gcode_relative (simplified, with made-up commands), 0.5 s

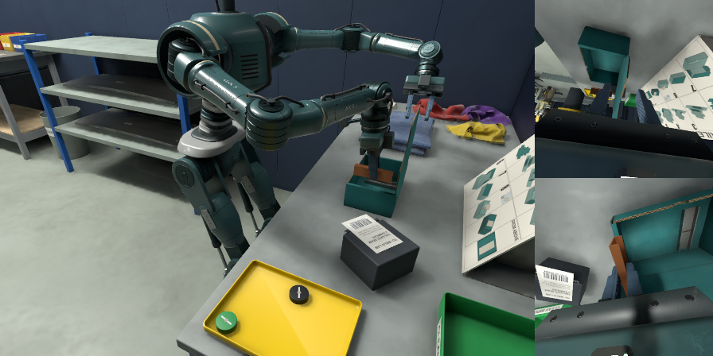R 515 -86 925, 15 -1 -99, 4 100 -1, 11. L 581 185 1011, 3 -64 -77, 100 0 3, 44. Base. Camera 594 -869 1341, -39 77 -50, 89 45 0

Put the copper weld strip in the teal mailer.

T1 G91 G1 X6.5 Y33.7 Z-66.0 A0.0 B0.0 C0.0 S0.0
